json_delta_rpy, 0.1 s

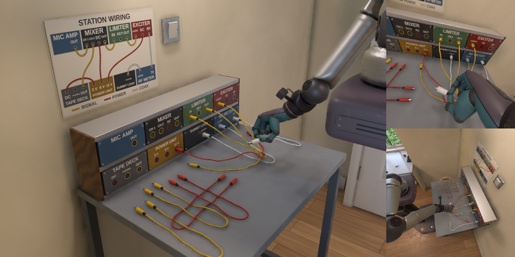R 431 -112 88, 11 40 -91, 96 -29 -1, 0, tips 18 38 106, 19 53 108, 7 45 62, -10 43 55, -22 42 50. Base. Camera -76 785 594, 61 -68 -41, -76 -65 -3

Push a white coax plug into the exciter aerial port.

{"arm": {"position": {"x": 8.0, "y": -10.9, "z": 5.1}, "rotation": {"roll": -0.4, "pitch": 0.0, "yaw": -3.9}}}
